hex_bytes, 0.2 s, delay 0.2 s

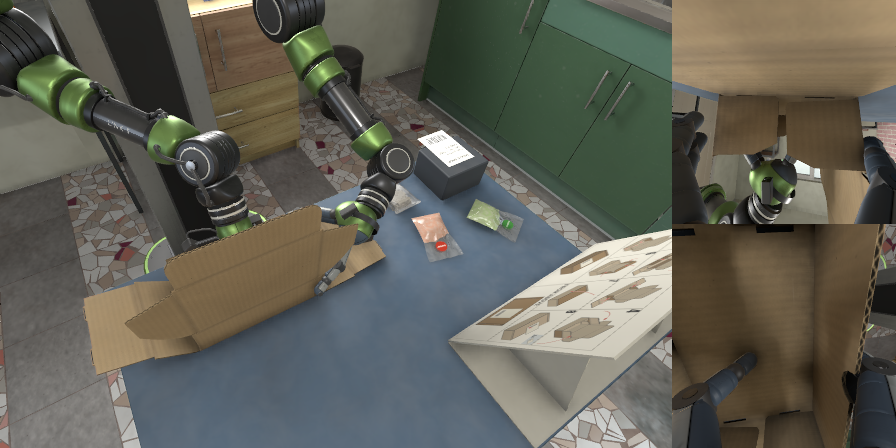R -158 618 411, -6 99 9, -51 -11 86, 67, tips 0 -38 144, 12 46 147, -12 46 147. L -43 594 428, -84 45 -30, 33 -2 -94, 126, tips 0 90 136, 12 -88 138, -12 -88 138. Base. Camera 640, 2 77 64, 100 -3 0

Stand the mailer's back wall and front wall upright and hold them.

8008008008008008007B58008008008008008008008008007E981982E74B7F07BD0008007FB80F800800800800800800800800800
